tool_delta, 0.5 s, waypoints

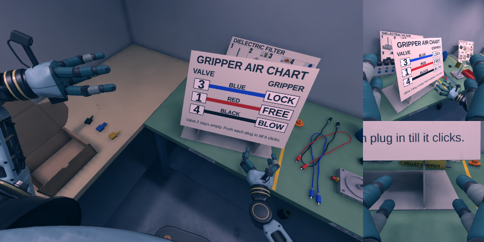R 310 595 290, 28 10 95, 96 0 -28, 80, tips 19 -47 131, 19 49 131, -19 49 131, -19 -49 131. L -177 216 316, 90 7 44, 44 -27 -86, 112, tips 19 66 131, 19 -66 131, -19 -66 131, -19 66 131. Base. Camera 665, 0 79 62, 100 0 0

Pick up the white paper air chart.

R492501575500500501479t500508500i500488500m500488500r500512500 L500500500500500500500 B500500500
